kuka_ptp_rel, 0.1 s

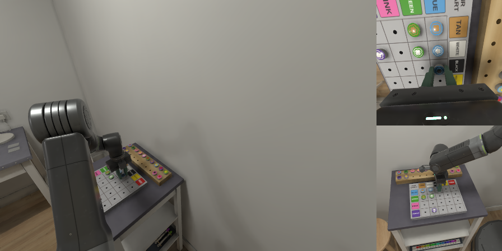R joints 23 50 75 0 55 -23, 556 -278 42, 0 0 -100, 1 -100 0, 25. Torso joints 397. Camera -107 -69 685, 58 -65 -49, -75 -67 0

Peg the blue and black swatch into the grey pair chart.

PTP_REL {A1 0.00, A2 0.19, A3 0.07, A4 0.00, A5 -0.26, A6 0.00}
GRIP(0.0)
